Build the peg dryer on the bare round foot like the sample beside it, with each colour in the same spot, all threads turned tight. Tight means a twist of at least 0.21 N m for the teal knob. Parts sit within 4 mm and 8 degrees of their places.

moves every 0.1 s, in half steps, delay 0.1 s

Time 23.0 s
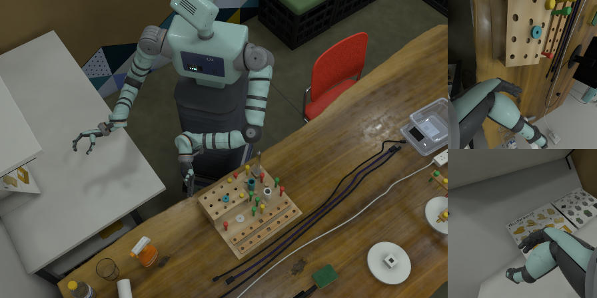C561 R337890471472523407404485525042t513512604i518567605m503567605e379906576 L451907433489481402482404521081t513510603i518411604m503410605e519878482

L518536537487532409500e525556543
L518534539490528414500e524552545
L518532539492524419500e523546544
L518530539493520425500e521540542
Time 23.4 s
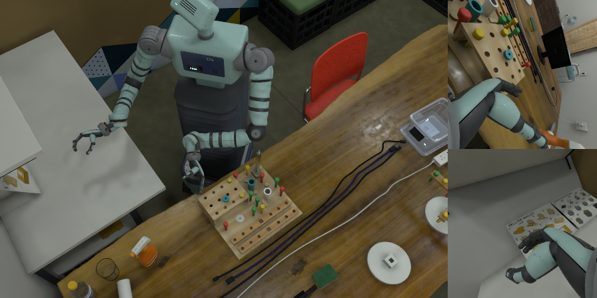C561 R337890471472523407404485526042t513512604i518567605m503567605e379906576 L454916440457493410432437538081t513510603i518411604m503410605e525890491

L518528537492516433500e518534539
L517524534493512440500e515528536
L514518529495510446500e514524531
L514514525498508458500e511518526
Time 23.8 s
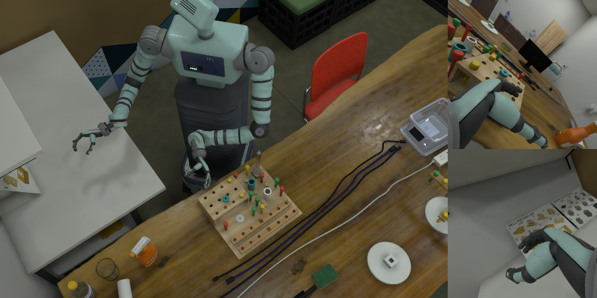C561 R337890471472523407404485526042t513512604i518567605m503567605e379906576 L457923448448512416416478549081t513510603i518411604m503410605e529898500

L511512520497506466500e508514521
L508506515497504476500e506510516
L507504510500502485500
L505500506500500494500
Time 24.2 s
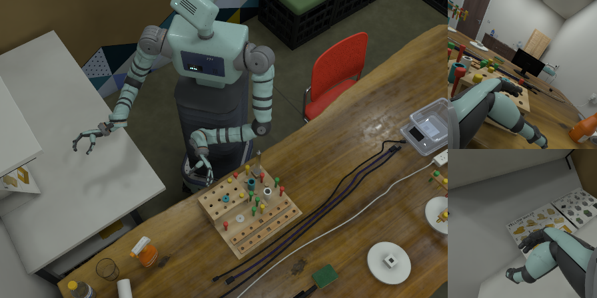C561 R337891471472523407404485526042t513512604i518567605m503567605e379906576 L459926452448523417415499553081t513510603i518411604m503410605e532902505

L501498502
hold
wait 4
L504494501
hold
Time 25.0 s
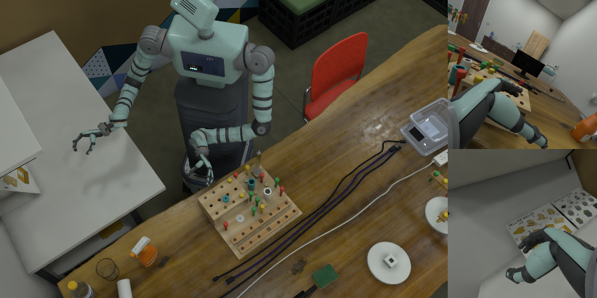C561 R337890471472523407404485526042t513512604i518567605m503567605e379906576 L459926452449524417415500553081t513510603i518411604m503410605e532902505

hold
L501528504t500499500i500501500m500501500
L500562508t500494501i500506501m500507500
L499590510t500489501i500512501m500512500
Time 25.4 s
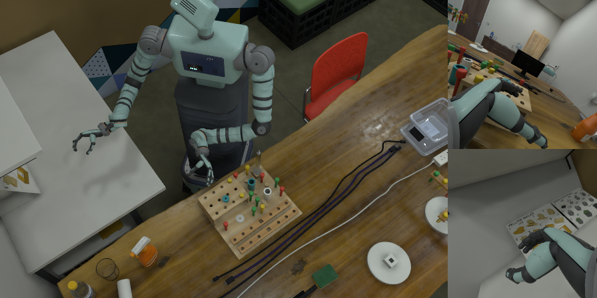C561 R337890471472523407404485526042t513512604i518567605m503567605e379906576 L459928452449524417415500553081t513510603i518411604m503411605e531902506

L499602510500502500500t500485501i500514501m500512500
L504580501t500487500i500512500m500512500
L509544492t500495500i500501500m500504500
L509518492t500492500i500505500m500504500
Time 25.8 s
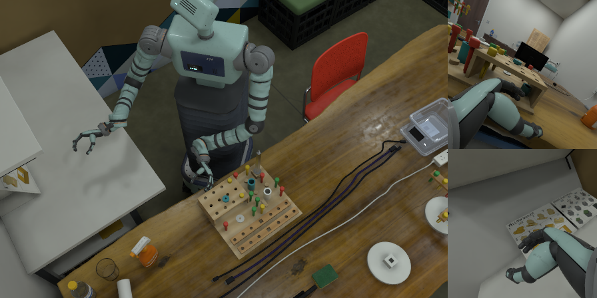C561 R337891471472523407404485526042t513512604i518567605m503567605e379906576 L459948453448523417415501553059t513496605i518426606m503424605e524904510

Lt500497500i500502500m500502500
L504498501502500501500t500496500i500504500m500505500
Lt500497500i500501500m500501500
L504496499t500486498i500508499m500504499
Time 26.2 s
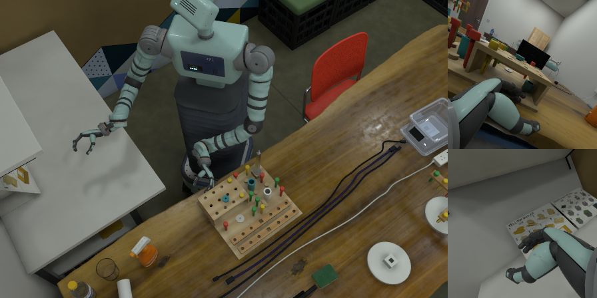C561 R337890471472523407404485526042t513512604i518567605m503567605e379906576 L460951452448524418415500553050t513491605i518429606m504428605e523904510

L510496486t500498500i500501500m500501500
L519496472t500491499i500507499m500506499
L528496462t500507500i500498500m500501500
L534496456t500506500
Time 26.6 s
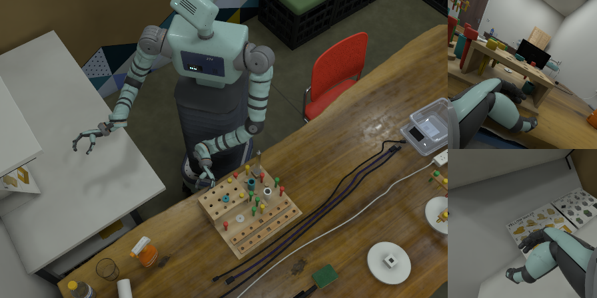C561 R337891471472523407404485526042t513512604i518567605m503567605e379906576 L462950449448524418415500553039t513484604i518433605m504431605e524903508

L537496452
L540496449
L540496449
L537496452
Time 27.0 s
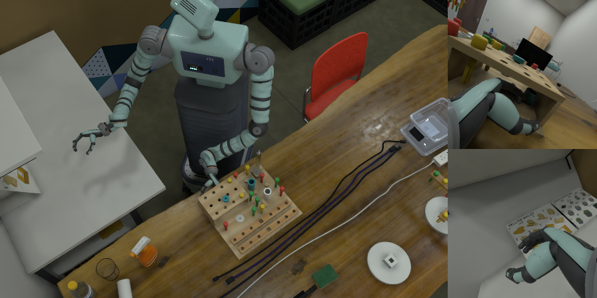C561 R337890471472523407404485526042t513512604i518567605m503567605e379906576 L469950438448524418415500553045t513489604i518432605m504432605e529900503

L529496465
L519498476
L508496481
L499496483
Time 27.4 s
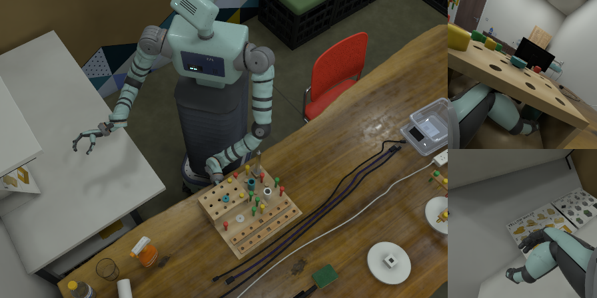C561 R337890471472523407404485526042t513512604i518567605m503567605e379906576 L475950430448524418415500553045t513490604i518432605m504432605e531897499

L494498484
L490496483
L493496490
hold
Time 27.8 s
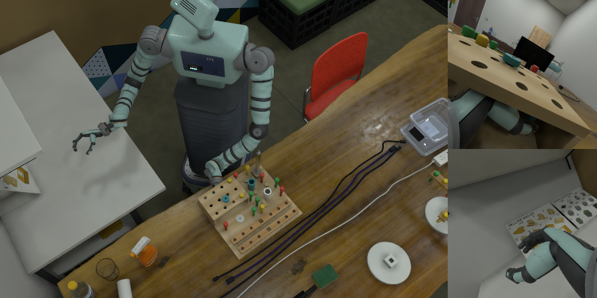C561 R337890471472523407404485526042t513512604i518567605m503567605e379906576 L474950426448524418415500553045t513490604i518432605m504432605e528896498

hold
Lt500497500i500503500m500502500
Lt500491500i500508500m500508500
Lt500495501i500506501m500506501
Lt500495500i500503500m500501500
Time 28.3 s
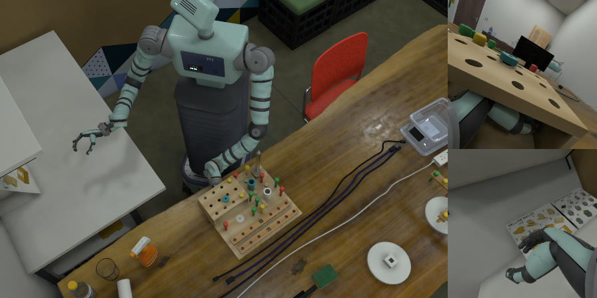C561 R337890471472523407404485526042t513512604i518567605m503567605e379906576 L474950425448524418415500553040t513487604i518435605m504434605e527896498

Lt500499500i500502500m500501500
Lt500501500i500506500m500505500
Li500501500m500505500
Lm500505500
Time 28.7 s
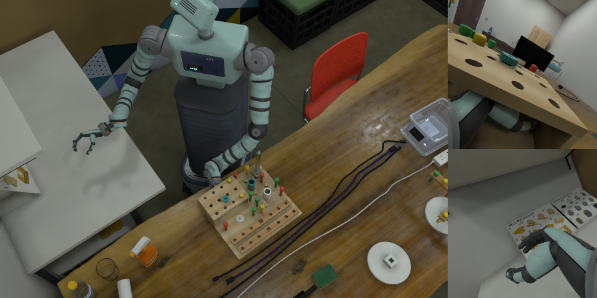C561 R337890471472523407404485526042t513512604i518567605m503567605e379906576 L474950425448524418415500553033t513485605i518439606m504439605e527896498

Lt500494499i500504499m500500499
Lt501487498i500509498m500501499
Lt501481496i500512497m500503499
Lm500505499
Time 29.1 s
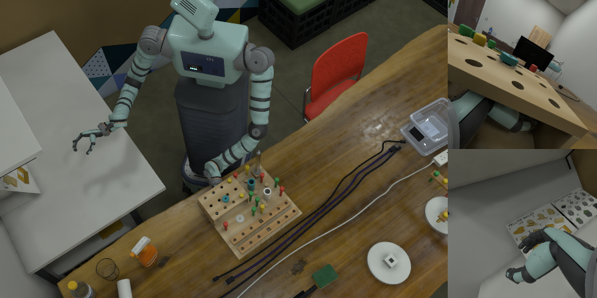C561 R337890471472523407404485526042t513512604i518567605m503567605e379906576 L474950425448524418415500553030t513483604i518441605m504440605e527896498

L501496504i499512497
L492494519
L484494533
L476494541t502483496
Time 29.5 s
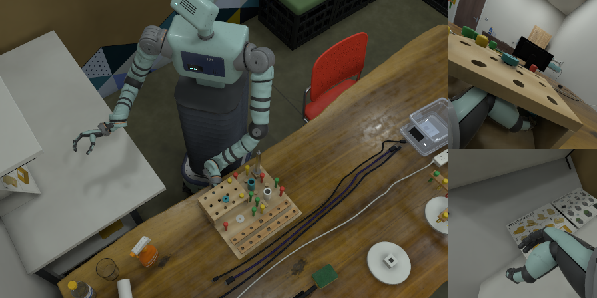C561 R337890471472523407404485526042t513512604i518567605m503567605e379906576 L472950428448524418415500553030t512483604i518441605m503440605e527897498

L471494544
L471496544
L471496544
L471496544
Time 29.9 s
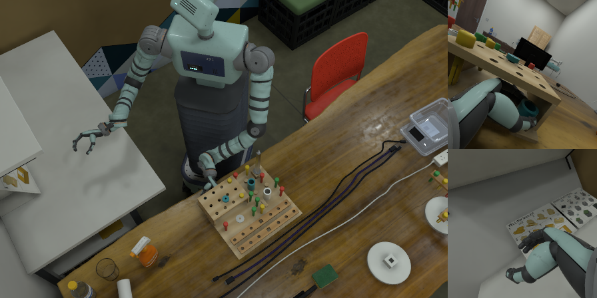C561 R337890471472523407404485526042t513512604i518567605m503567605e379906576 L466949437448524418415500553030t512483604i517441605m503440605e526899502

L471496544
L471496544
L471492542
L478476531
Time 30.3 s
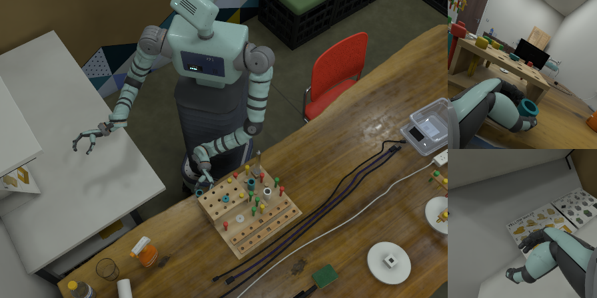C561 R337890471472523407404485526042t513512604i518567605m503567605e379906576 L459949446448524418415500553030t512483604i517441605m503440605e522902507

L488456521
L495426509e526492483
L501404498
L511410484
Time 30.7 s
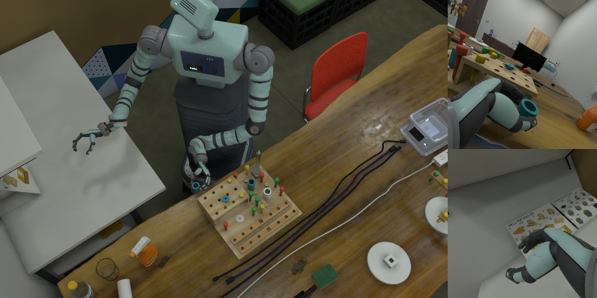C561 R337890471472523407404485526042t513512604i518567605m503567605e379906576 L457937450448524418415500553030t512483604i517441605m503440605e525902507

L525432472
L544466450
L556494435
L549512446
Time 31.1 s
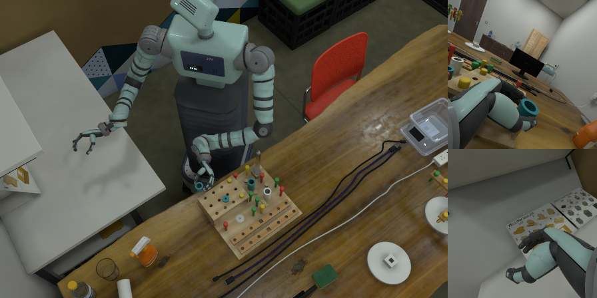C561 R337890471472523407404485526042t513512604i518567605m503567605e379906576 L463926442448524418415500553030t513483604i517441605m503440605e533898500

L534516462
L518508482
hold
L501498502
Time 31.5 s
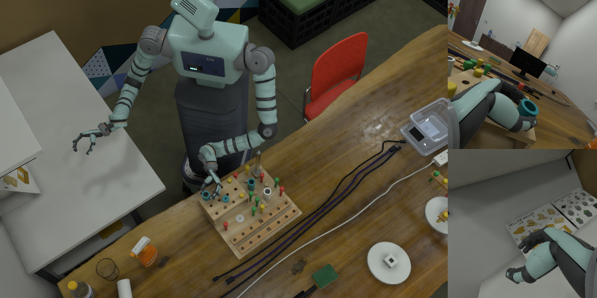C561 R337890471472523407404485526042t513512604i518567605m503567605e379906576 L469929434448524418415500553030t513483604i517441605m503440605e538895497

hold
hold
L500506500502500501500
L500512500
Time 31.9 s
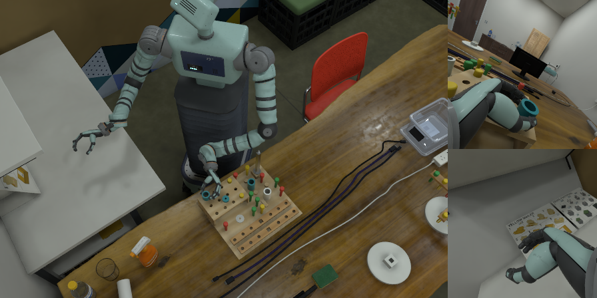C561 R337890471472523407404485526042t513512604i518567605m503567605e379906576 L469929434448524418415500553030t513483604i517441605m503440605e538895497

L500510500502500501500
L500506500
hold
hold
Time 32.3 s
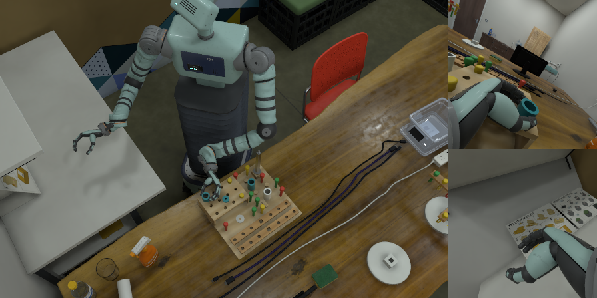C561 R337890471472523407404485526042t513512604i518567605m503567605e379906576 L469932434448525418415499553030t513483604i518441605m503440605e537895497

Lt501487498i500509498m500504499
Lt500496500i500503500m500501500
Lt500501500i500499500m500499500
Lt500501500i500499500m500498500
Lt500501500i500498500m500498500
Lt500502500i500498500m500497500
Lt500505500i500493500m500494500
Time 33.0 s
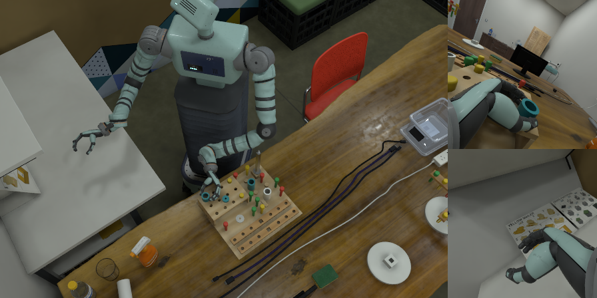C561 R337890471472523407404485526042t513512604i518567605m503567605e379906576 L469932434448525418415499553034t513485605i518439606m503438605e536895497

Lt500510500i500488500m500489500
hold
hold
hold
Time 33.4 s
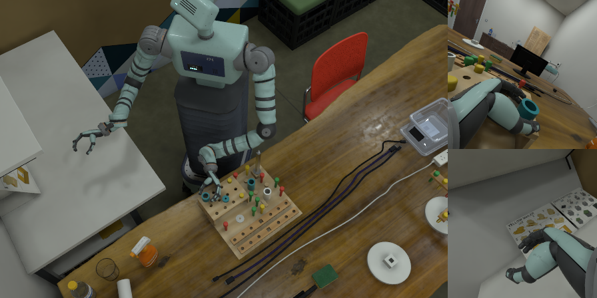C561 R337890471472523407404485526042t513512604i518567605m503567605e379906576 L469932434448525418415499553051t513493605i518429606m503429605e537895497

hold
L505496506
L516488523
L526474539
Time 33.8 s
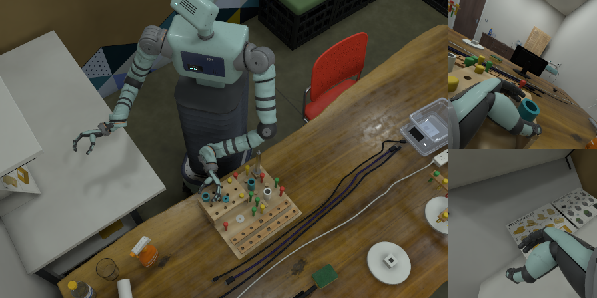C561 R337891471472523407404485526042t513512604i518567605m503567605e379906576 L469931435448525418415499553056t513495605i518426606m503427605e537895497

L523448536
L517424520499498504500
L515418500498496520500
L515420484499492539500
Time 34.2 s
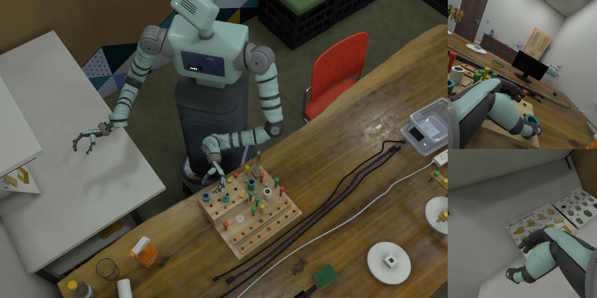C561 R337890471472523407404485526042t513512604i518567605m503567605e379906576 L474919441448524418415496553056t513495605i518426606m503427605e545895499

L519426476499488554500
L524430474499486560500
L531434474499486562500
L538438476499484562500
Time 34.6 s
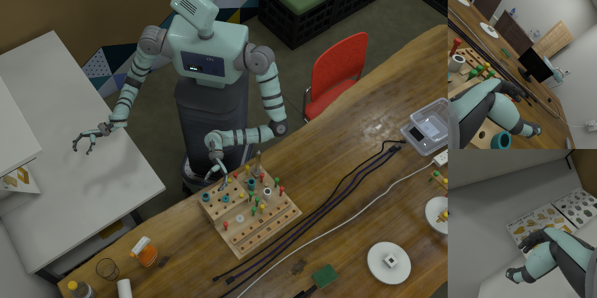C561 R337890471472523407404485526042t513512604i518567605m503567605e379906576 L478903435450504414420461545056t513495605i518426606m503427605e550894499

L545440476499482562500
L550444477497482562500
L556446479497480560500
L559448482497480560500
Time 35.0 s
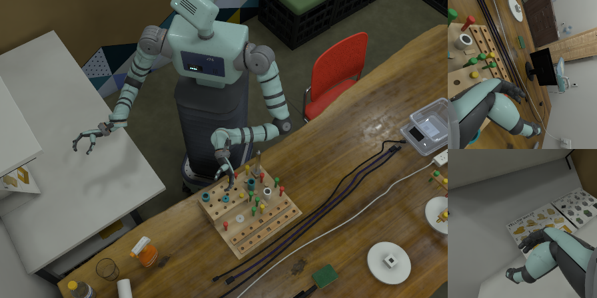C561 R337890471472523407404485525042t513512604i518567605m503567605e379906576 L489890429465483408441428536056t513495605i518426606m503427605e554895502

L565452484495478559500
L573454486495476559500
L578458489495476559500
L582460491494474557500
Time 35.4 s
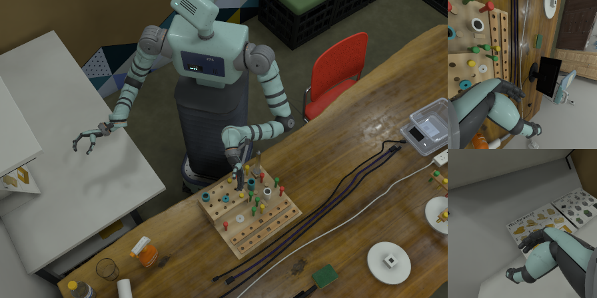C561 R337890471472523407404485525042t513512604i518567605m503567605e379906576 L504880425492471405473408530056t513495605i518426606m503427605e557897507

L585462494494472557500
L588464497492472556500
L594466500490470555500
L597470503490468555500
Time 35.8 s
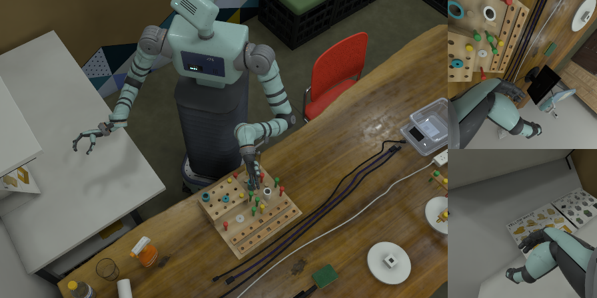C561 R337890471472523407404485525042t513512604i518567605m503567605e379906576 L525872423524470408508406533056t513495605i518426606m503427605e558899512

L600474506491468554500
L604476509489466551500
L604478514487466550500
L606480516487464550500
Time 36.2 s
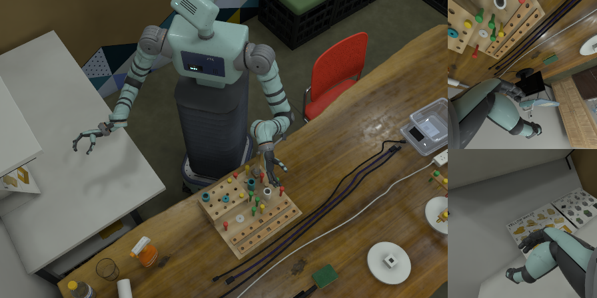C561 R337890471472523407404485525042t513512604i518567605m503567605e379906576 L548867425556481419536418544056t513495605i518426606m503427605e557902515

L606482521485462550500
L607482525484462549500
L609484528484460547500
L610486530484460547500
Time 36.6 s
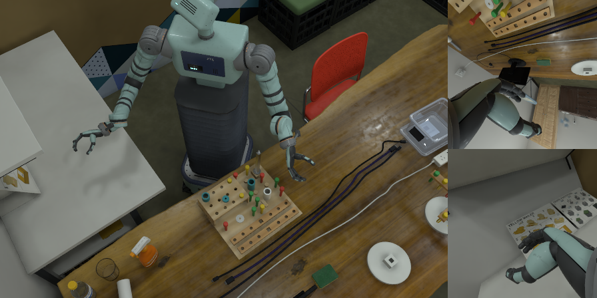C561 R337890471472523407404485525042t513512604i518567605m503567605e379906576 L573864429579500439549441564056t513495605i518426606m503427605e555903516

L608490536483460545500e484494477
L607492540481458544500
L607492542481456542500
L606492545481456542500
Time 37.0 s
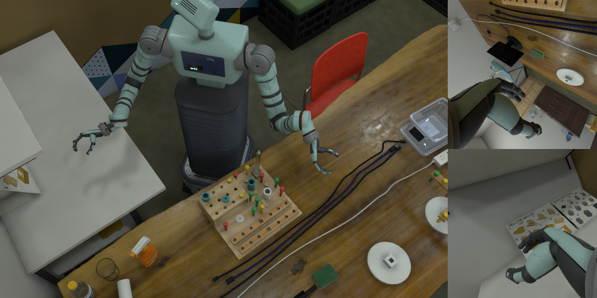C561 R338890471472523407404485525042t513512604i518567605m503567605e379906576 L597864438590524464542467584056t513495605i518426606m503427605e552902511

L606494550479456542500
L603494553476456539500
L602496557477454537500
L601496561477454537500
